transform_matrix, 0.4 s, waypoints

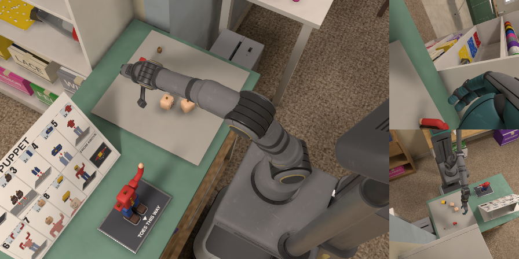R 575 -65 178, -1 -41 -91, 100 -3 0, 42, tips 12 12 104, 18 66 105, 3 66 105. Base. Camera 124 475 1198, 18 -41 -89, -88 -47 3
matrix: 0.023 1.000 -0.012 0.575 0.912 -0.026 -0.409 -0.065 -0.409 -0.002 -0.913 0.178; gripper: 0.042; thumb: 0.012 0.012 0.104; index: 0.018 0.066 0.105; middle: 0.003 0.066 0.105
base: 0.000 0.000 0.000

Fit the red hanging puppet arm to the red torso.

matrix: -0.011 1.000 0.003 0.640 0.896 0.011 -0.444 -0.178 -0.444 -0.002 -0.896 0.121; thumb: 0.012 0.011 0.104
